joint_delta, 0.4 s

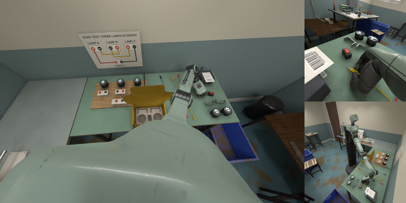R joints 7 51 35 -38 -94 140, 738 -230 -3, 30 -24 -92, -74 -66 -7, 0, tips 22 40 128, 25 67 130, 8 52 86, -13 49 77. Torso joints 591. Base. Camera 93 21 755, 48 15 -86, 31 -95 0

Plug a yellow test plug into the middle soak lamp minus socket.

R500490553498467474499t500503499i501496498m500500498r500501499 B500500500
